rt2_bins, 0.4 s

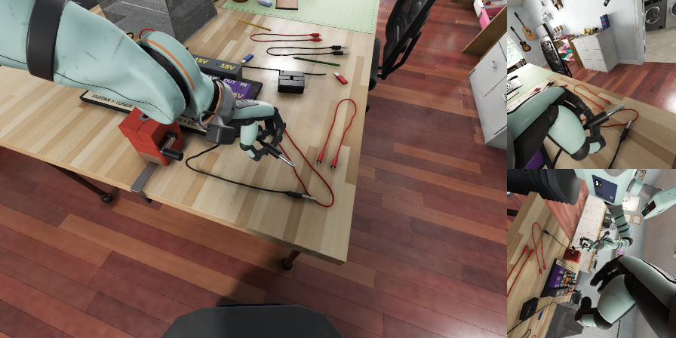R 499 -423 300, 68 44 -59, -46 88 13, 12, tips 14 22 90, 15 56 92, 6 36 63. L 423 -39 166, -25 -31 -92, -72 69 -4, 4, tips 14 -27 90, 15 -48 91, 5 -38 53. Base. Head -1 44. Camera 192 -4 474, 54 -2 -84, -2 -100 0

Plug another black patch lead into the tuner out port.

0 128 128 128 128 128 128 215 128 128 128 128 128 128 128 128 128 193 148 135 176 69 103 255 129 123 126 129 132 125 128 128 128 128 128 128 128 128
